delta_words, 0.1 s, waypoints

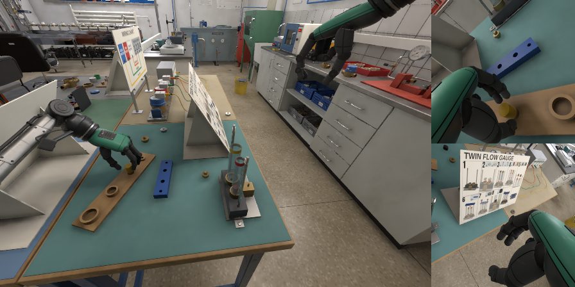R 235 104 400, 0 100 -1, -62 1 79, 41, tips 15 19 124, 24 75 125, 6 74 125, -10 40 66, -21 39 59. L -288 396 382, 4 100 1, -99 4 -13, 33, tips 15 -23 124, 24 -71 126, 6 -71 125, -10 -40 66, -22 -39 59. Base. Head -8 29. Camera 443, 1 61 79, 100 -2 0

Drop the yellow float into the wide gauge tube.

R right 0 open 1t500500500i500501500m500500500r500500499l500499499 L down 1 ccw 1 open 1t499500500m500499500r500500500l500500499 B500500500
